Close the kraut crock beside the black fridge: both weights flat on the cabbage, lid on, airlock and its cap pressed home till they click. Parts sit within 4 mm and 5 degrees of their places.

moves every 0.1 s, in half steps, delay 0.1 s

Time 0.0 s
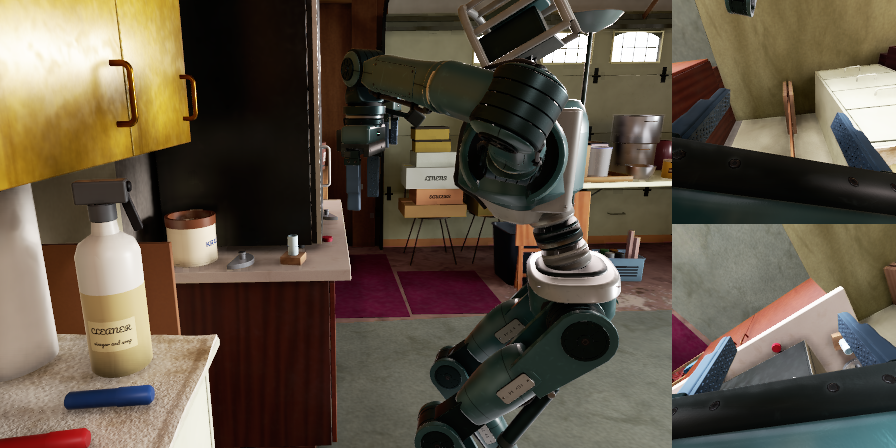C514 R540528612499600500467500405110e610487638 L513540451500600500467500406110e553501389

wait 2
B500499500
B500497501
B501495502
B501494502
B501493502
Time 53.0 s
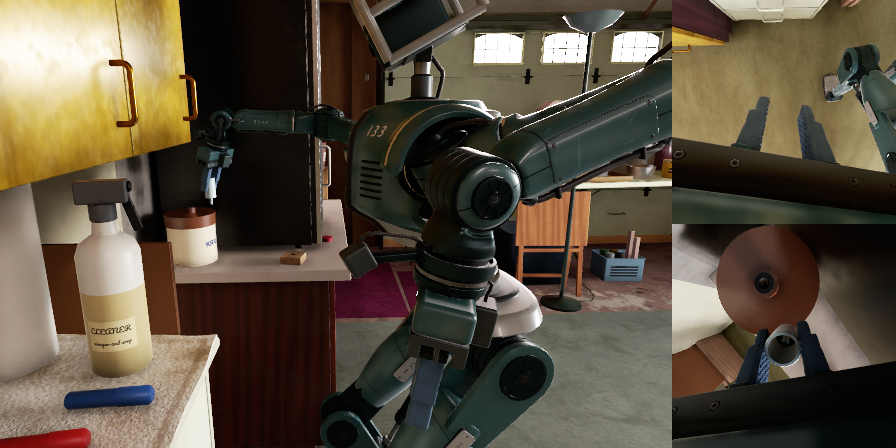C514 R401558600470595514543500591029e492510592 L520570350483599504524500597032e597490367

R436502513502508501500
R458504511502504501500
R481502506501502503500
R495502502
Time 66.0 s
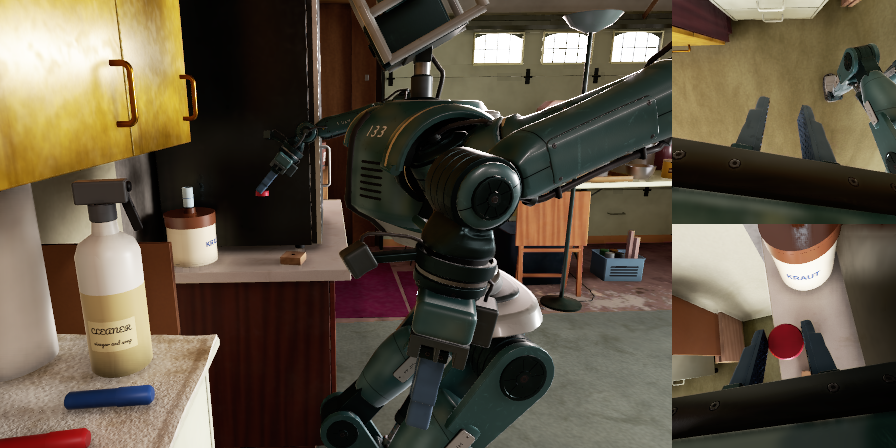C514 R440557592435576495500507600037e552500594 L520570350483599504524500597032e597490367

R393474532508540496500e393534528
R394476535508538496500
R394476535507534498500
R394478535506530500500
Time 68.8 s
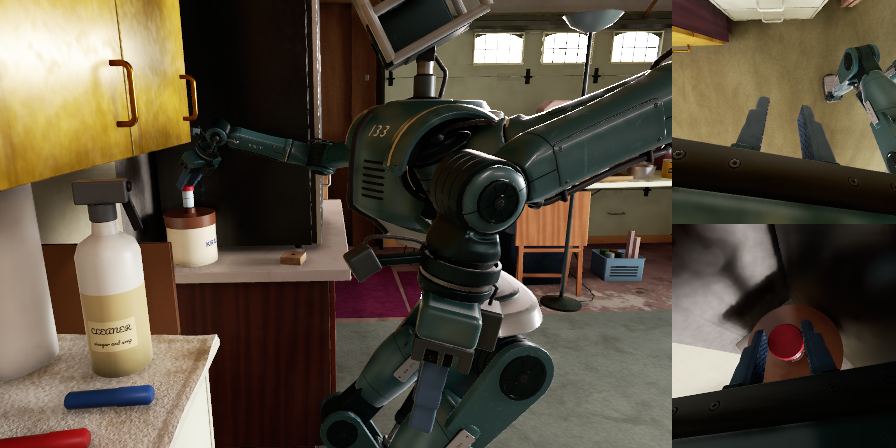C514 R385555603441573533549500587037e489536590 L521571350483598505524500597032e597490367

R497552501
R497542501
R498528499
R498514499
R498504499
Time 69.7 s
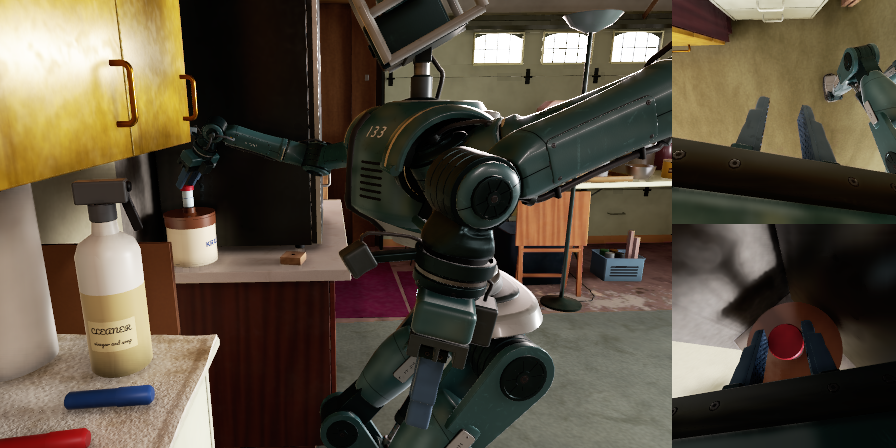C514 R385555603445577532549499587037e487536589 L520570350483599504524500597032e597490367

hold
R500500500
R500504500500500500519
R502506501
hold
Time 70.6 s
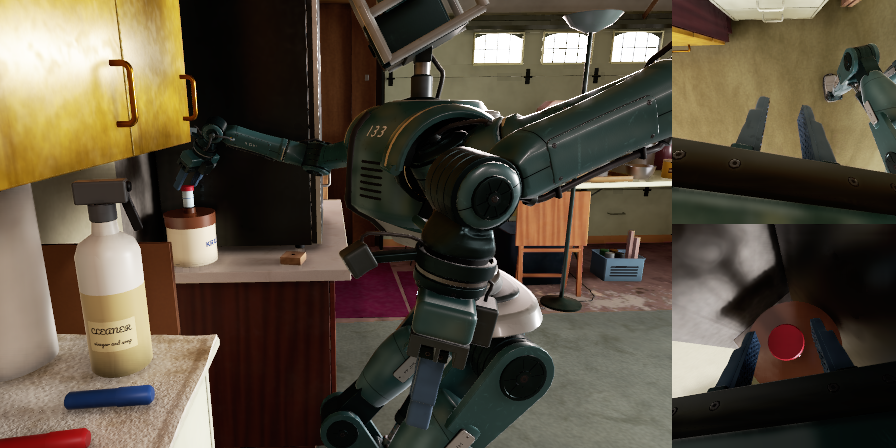C514 R385556603445577532549499587056e487536589 L520570350483599504524500597032e597490367

R532460488
R556460480
R580468473
R592476469
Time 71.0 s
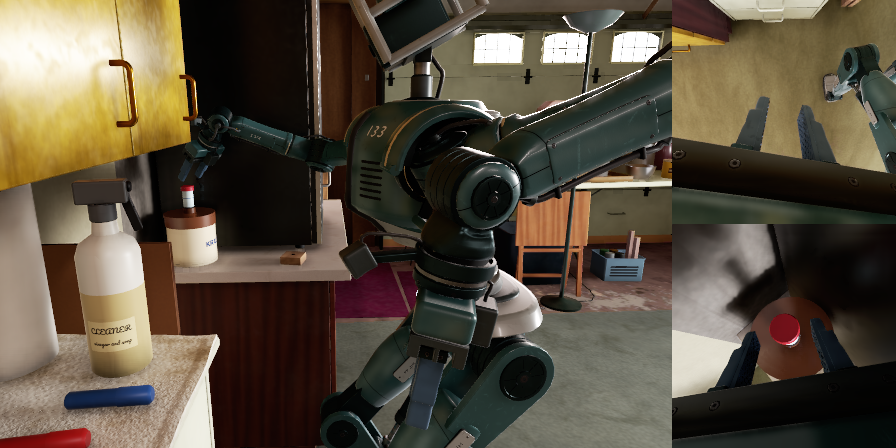C514 R392548600445577532549499587056e491533592 L520570350483599504524500597032e597490367

R589484470
R579488475
R558490480
R538494488
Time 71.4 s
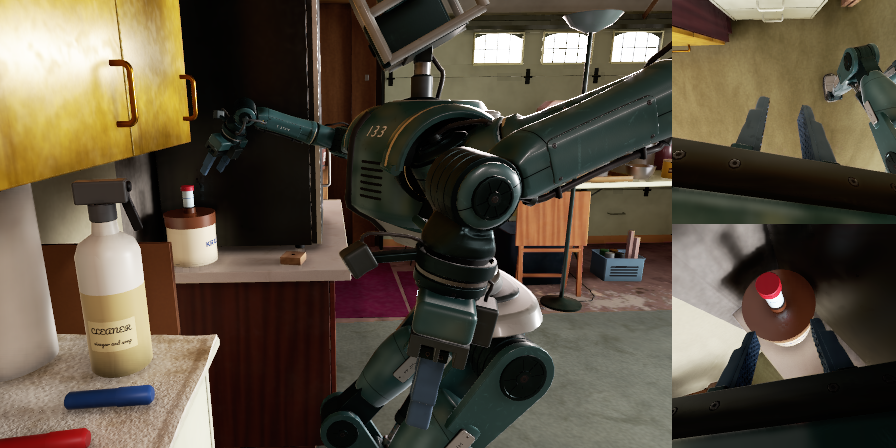C514 R410543594444577532549499587056e508524599 L520570350483599504524500597032e597490367

R519498494
hold
hold
hold
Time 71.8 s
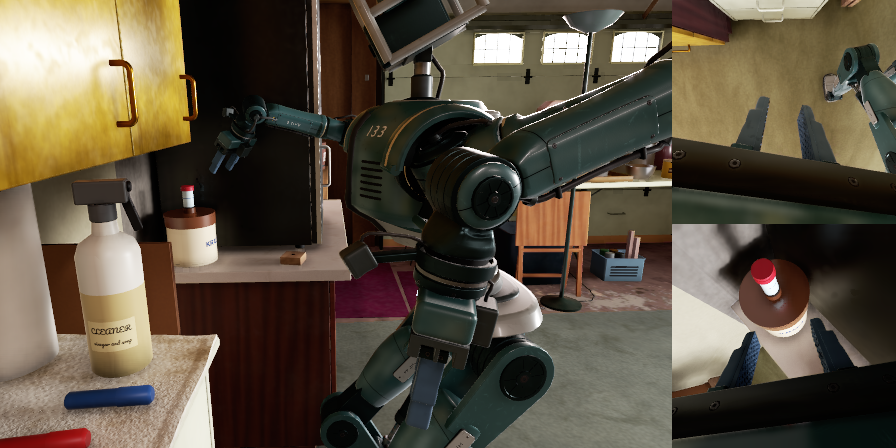C514 R415542592445577532549499587056e513520600 L520570350483599504524500597032e597490367

hold
hold
hold
hold
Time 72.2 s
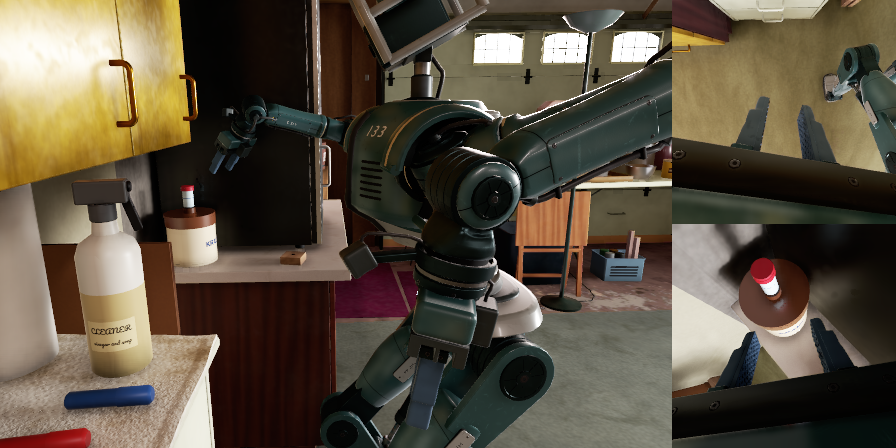C514 R415542592445577532549499587056e513520600 L520570350483599504524500597032e597490367

hold
hold
hold
hold
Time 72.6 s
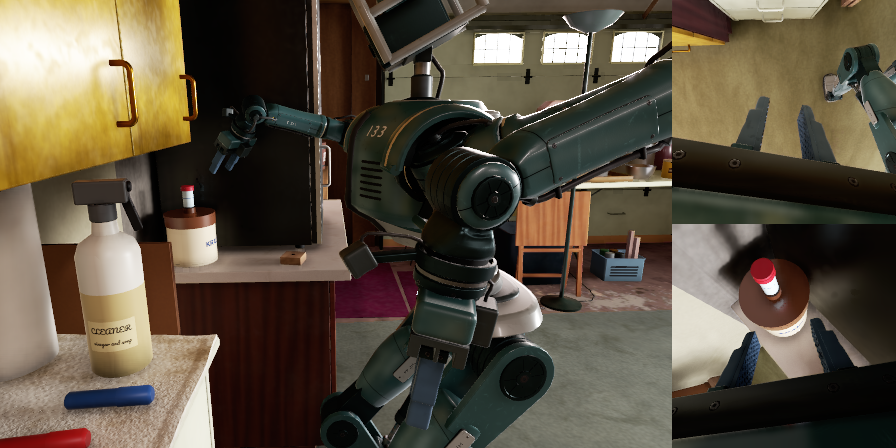C514 R415542592445577532549499587056e513520600 L520570350483599504524500597032e597490367

done
